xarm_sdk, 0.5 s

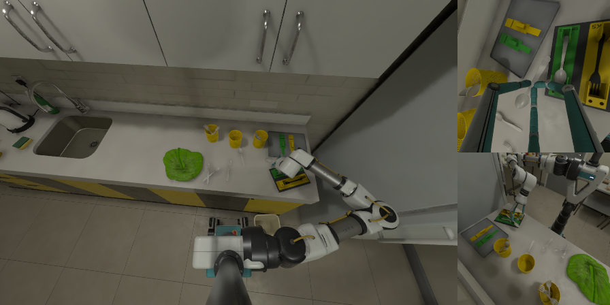R 486 -325 105, 51 -13 -85, -84 13 -52, 4, tips 0 -13 200, 5 4 200, -5 4 199. Base. Camera 61 -10 1005, 48 0 -87, 0 -100 -1
arm.set_servo_cartesian([486.4, -324.8, 104.5, -148.5, -2.5, -100.2])
arm.set_gripper_position(21)
arm.move_thumb(0.0, -12.7, 199.8)
arm.move_index(5.1, 3.9, 199.5)
arm.move_middle(-5.4, 3.8, 199.3)
base.move(0.0, 0.0, 0.0)

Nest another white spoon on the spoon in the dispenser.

arm.set_servo_cartesian([463.6, -415.4, 82.8, -178.3, 5.0, -75.5])
arm.set_gripper_position(0)
arm.move_thumb(0.0, -5.7, 196.8)
arm.move_index(1.1, -3.1, 196.5)
arm.move_middle(-2.4, -0.2, 197.3)
base.move(0.1, -0.1, 0.0)
